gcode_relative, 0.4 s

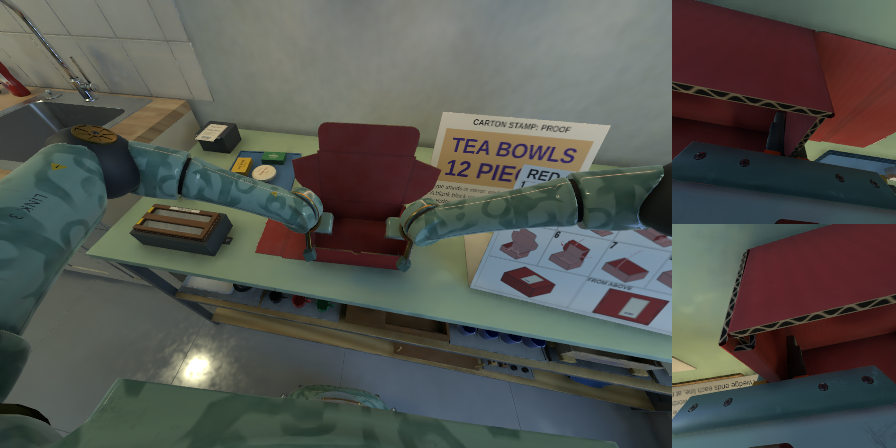R 534 -137 30, 50 -2 -87, 2 100 -1, 9. L 538 103 21, 46 -3 -89, 5 100 0, 3. Base. Head 6 52. Camera 153 7 538, 62 6 -78, 10 -100 0

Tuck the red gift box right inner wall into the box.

T1 G91 G1 X1.4 Y-0.9 Z-7.3 A0.0 B0.0 C0.0 S7.5
T2 G91 G1 X-1.6 Y0.1 Z9.1 A0.0 B0.7 C0.5 S33.5
